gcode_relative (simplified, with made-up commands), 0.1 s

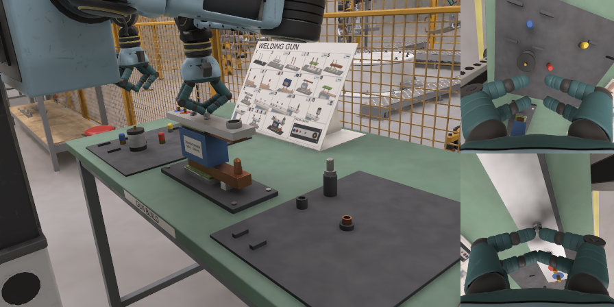R 339 16 153, 0 0 -100, -94 35 0, 3, tips 19 -9 109, 19 10 109, -19 5 107, -19 -4 107. L 335 379 164, 0 0 -100, 97 25 0, 18, tips 19 17 109, 19 -17 109, -19 -16 109, -19 17 109. Base. Camera -129 -778 381, 52 79 -33, 81 -58 -9

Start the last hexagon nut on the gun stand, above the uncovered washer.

T1 G91 G1 X2.7 Y-3.2 Z0.0 A0.0 B-0.2 C-11.4 S0.0
T1 M100 (thumb) 0.0 -1.1 1.5
T1 M100 (index) 0.0 1.8 2.4
T1 M100 (middle) 0.0 1.9 2.0
T1 M100 (ring) 0.0 -1.9 2.3
T2 G91 G1 X0.0 Y0.0 Z0.0 A0.0 B0.0 C0.0 S17.6
